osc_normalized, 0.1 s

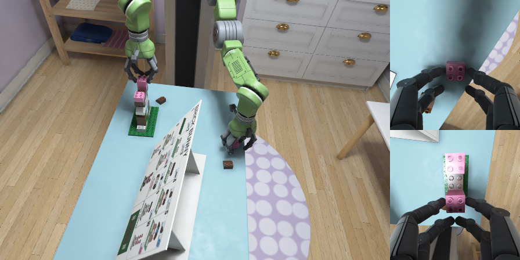R 495 110 902, 1 2 -100, 41 -91 -2, 31, tips 18 -22 147, 18 25 147, -18 7 142, -18 -9 143. L 490 499 741, 0 0 -100, -74 68 0, 40, tips 19 28 147, 18 -28 146, -18 -28 146, -18 28 147. Base. Camera 1115 582 1498, -61 -25 -75, -45 89 7

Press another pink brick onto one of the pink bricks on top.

[-0.005, -0.002, 0.031, 0.000, 0.000, 0.000, 0.36, 0.000, -0.019, 0.000, 0.000, 0.022, 0.000, 0.000, 0.050, 0.009, 0.000, -0.047, 0.009, 0.000, 0.000, 0.000, 0.000, 0.000, 0.000, 0.67, 0.000, 0.006, -0.003, 0.000, 0.000, 0.000, 0.000, 0.000, 0.000, 0.000, 0.000, 0.000, 0.000, 0.000, 0.000]
